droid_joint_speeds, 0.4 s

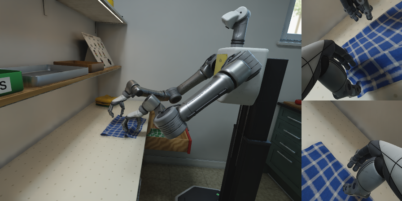R joints 41 16 -35 82 22 -70 25, 741 -74 890, 0 0 -100, 94 34 0, 40, tips 14 23 134, 25 78 135, 7 79 135, -11 79 132. L joints 46 30 -76 104 10 -81 89, 603 33 848, 4 0 -100, -100 -2 -4, 47, tips 13 -19 134, 25 -82 136, 6 -82 135, -12 -82 131. Torso joints 800. Base. Camera 373 995 1313, 12 -96 -26, -99 -14 7

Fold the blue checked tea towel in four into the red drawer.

[0.00, 0.00, 0.00, 0.00, 0.00, 0.00, 0.00, 0.62, 0.000, 0.000, 0.000, 0.000, 0.000, 0.000, 0.000, 0.000, 0.000, 0.000, 0.000, 0.000, 0.07, 0.01, 0.03, -0.04, 0.19, 0.00, -0.04, 0.55, 0.000, 0.000, 0.000, 0.000, 0.000, 0.000, 0.000, 0.000, 0.000, 0.000, 0.000, 0.000, -0.001, 0.000, 0.000, 0.000]
